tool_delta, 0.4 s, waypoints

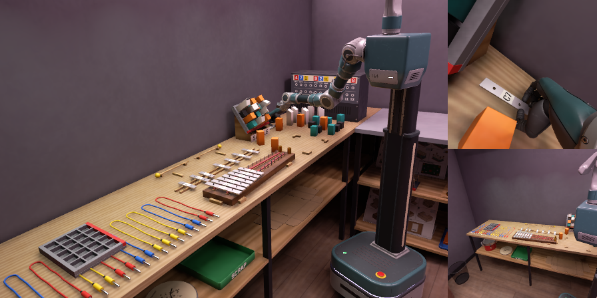R 284 670 2236, 0 100 -1, -78 0 62, 8, tips 18 30 107, 18 62 108, 6 43 71, -10 40 62, -21 39 57. Base. Camera 670, -2 34 94, 100 6 0

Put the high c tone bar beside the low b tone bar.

R494518500500500500492t501507496i502491496m500500495r500501495l500501497 B500500500
